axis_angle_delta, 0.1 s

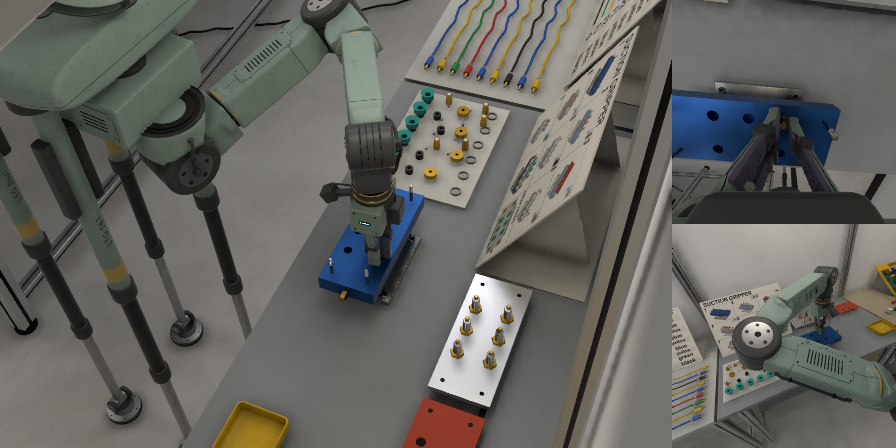R 601 27 937, 0 0 -100, 21 -98 0, 9. Base. Camera 1073 -720 2029, -39 53 -75, 85 52 -8

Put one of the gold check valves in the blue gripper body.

position: 0.0 0.0 0.0; gripper: 2.4
base: 0.0 0.0 0.0
